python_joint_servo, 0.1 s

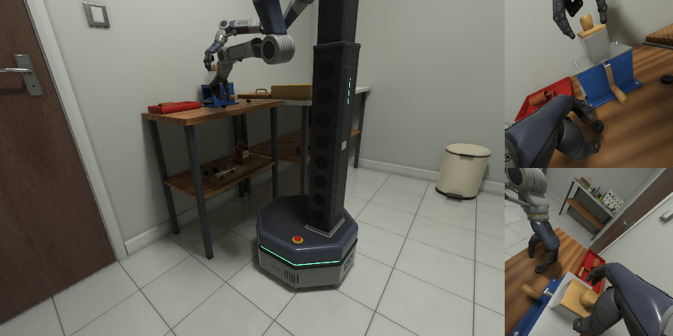R joints 11 66 -63 47 87 -73 -64, 588 1 1008, 1 1 -100, 2 100 1, 71, tips 15 3 124, 24 89 126, 6 89 126, -10 40 59, -22 40 54. L joints 15 -11 -22 99 5 -46 10, 433 94 856, 7 -26 -96, -100 -2 -6, 36, tips 15 -21 125, 24 -72 125, 6 -73 125, -10 -40 66, -21 -39 59. Torso joints 703. Base. Camera -515 916 950, 64 -67 -37, -74 -67 -6
right.servo_j([0.184, 1.159, -1.092, 0.814, 1.524, -1.272, -1.114])
right.gripper.move(0.071)
right.move_thumb(0.015, 0.003, 0.124)
right.move_index(0.024, 0.089, 0.126)
right.move_middle(0.006, 0.089, 0.126)
right.move_ring(-0.010, 0.040, 0.059)
right.move_little(-0.022, 0.040, 0.054)
left.servo_j([0.254, -0.192, -0.389, 1.725, 0.081, -0.804, 0.168])
left.gripper.move(0.036)
left.move_thumb(0.015, -0.021, 0.125)
left.move_index(0.024, -0.072, 0.125)
left.move_middle(0.006, -0.073, 0.125)
left.move_ring(-0.010, -0.040, 0.066)
left.move_little(-0.021, -0.039, 0.059)
torso.move(0.703)
base.move(0.000, 0.000, 0.000)

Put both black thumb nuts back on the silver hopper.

right.servo_j([0.244, 1.216, -1.107, 0.907, 1.548, -1.313, -1.000])
right.gripper.move(0.069)
right.move_thumb(0.015, 0.006, 0.124)
right.move_index(0.024, 0.088, 0.125)
right.move_middle(0.006, 0.088, 0.125)
right.move_ring(-0.010, 0.040, 0.066)
right.move_little(-0.021, 0.039, 0.060)
left.servo_j([0.254, -0.192, -0.390, 1.725, 0.080, -0.804, 0.169])
left.move_middle(0.006, -0.072, 0.125)
left.move_little(-0.021, -0.039, 0.060)
